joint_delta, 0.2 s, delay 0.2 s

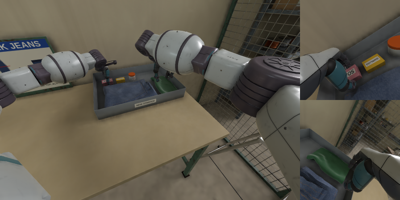R joints 123 -10 -90 63 54 -100 104, 825 272 952, 2 0 -100, 82 -57 2, 50, tips 21 23 153, 30 93 155, 6 94 155. L joints 89 74 -61 84 48 -68 67, 761 711 835, 1 0 -100, -63 -77 0, 43, tips 22 -25 153, 30 -88 154, 6 -89 154. Torso joints 364. Base. Head 29 41. Camera 231 40 1321, 66 36 -66, 48 -88 0

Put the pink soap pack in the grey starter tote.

R500499500499500500500501t500500500i500500500m500500500 L496498501498497503498485t501486498i500509498m500505499 B500500500 E500500
